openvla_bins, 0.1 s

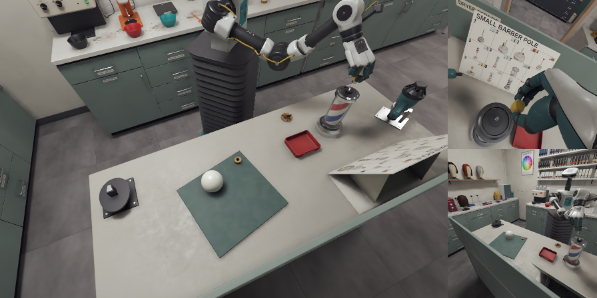R 492 -271 781, 26 48 84, 33 77 -55, 16, tips 15 30 124, 24 62 125, 6 60 125, -10 43 56, -22 42 51. Base. Camera 841, -4 -57 -82

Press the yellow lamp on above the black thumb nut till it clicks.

130 132 137 128 125 122 2 128 128 128 128 128 128 128 128 128 128 128 128 128 128 128 128 128 128
